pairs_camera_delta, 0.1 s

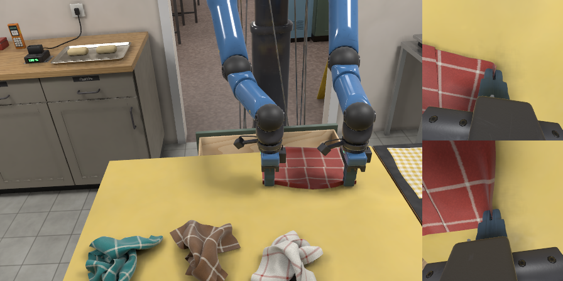R 175 121 1141, 8 82 57, -8 57 -82, 3. L 404 119 1115, 8 82 57, -7 58 -81, 3. Base. Camera 1547, -7 -84 -54

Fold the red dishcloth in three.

R: position x=+0 y=-2 z=+0 rotation rx=-0.2 ry=+0.0 rz=+0.0 grip=-1 | L: position x=+0 y=-2 z=+0 rotation rx=-0.1 ry=+0.0 rz=+0.0 grip=-1 | base forward=+0 left=+0 turn_left=+0.0
